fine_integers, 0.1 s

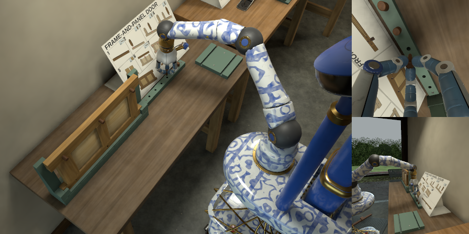R 656 -91 87, 6 -7 -100, -59 81 -9, 8, tips 0 -12 146, 9 6 145, -10 6 145. Base. Camera -23 717 1242, 35 -45 -82, -79 -62 0
65634,-9094,8658,-9591,29458,-1297,763,0,-1238,14556,932,580,14543,-1026,639,14533,0,0,0

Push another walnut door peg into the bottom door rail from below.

63956,-5989,10855,-10371,28416,-3174,908,0,642,13454,-1414,-845,12775,1348,-812,12758,-2,-4,0
